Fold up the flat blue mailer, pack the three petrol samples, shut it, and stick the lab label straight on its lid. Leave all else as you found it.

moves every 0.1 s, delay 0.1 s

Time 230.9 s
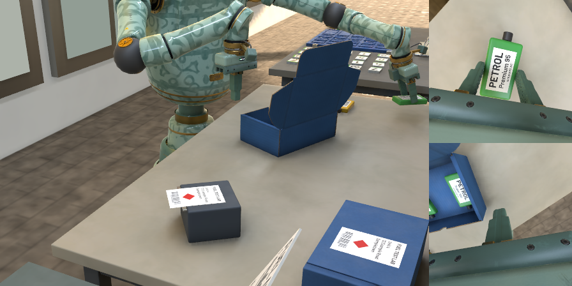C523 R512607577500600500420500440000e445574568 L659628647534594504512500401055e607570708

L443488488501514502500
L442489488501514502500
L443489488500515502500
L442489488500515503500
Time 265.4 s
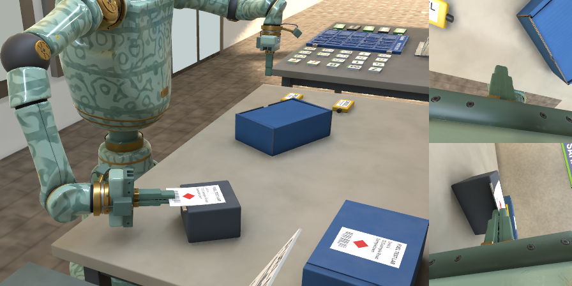C523 R478625475598509520509400502000e406556490 L543610653496599487472486405000e516567726

Re496502501
hold
Re494502502
hold
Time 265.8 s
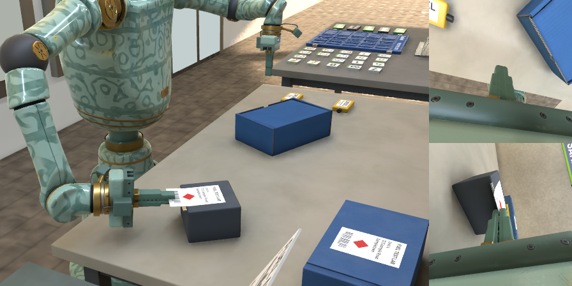C523 R478626475598509520509400502000e405556491 L543610653496599487472486405000e516567726

hold
Re494503502
hold
Re494504502
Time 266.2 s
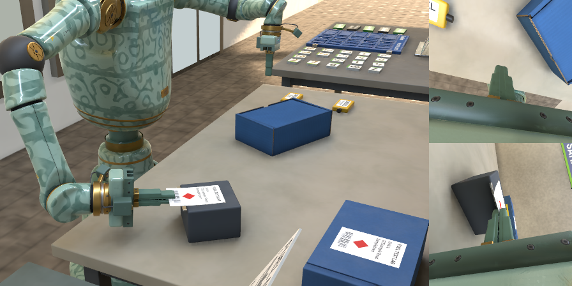C523 R478625475598509520509400502000e403557491 L543610653496599487472486405000e516567726

Re492504503
R499500500e490506504
Re489507505
Re486508507
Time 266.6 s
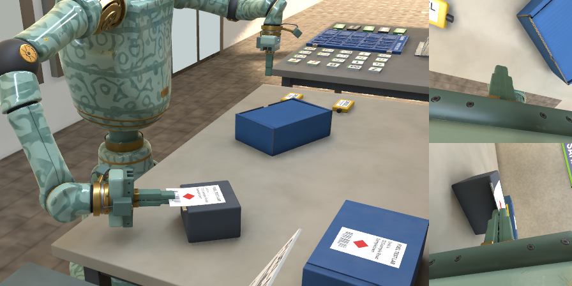C523 R478626475598509520509400502000e399559493 L543610653496599487472486405000e516567726

Re485511508
Re484513510
R499499500e484515511
R499498500e485515512 L500499499500501500500
